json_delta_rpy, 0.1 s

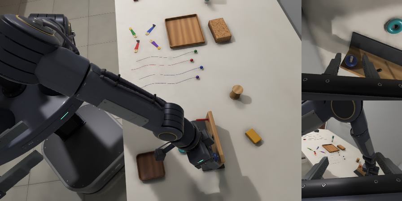R 377 -1 343, 1 100 -7, 91 2 41, 110. L 632 286 69, 50 24 -83, -79 51 -33, 48. Camera 650 107 711, -38 27 -88, 71 70 -10

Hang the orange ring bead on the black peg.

{}
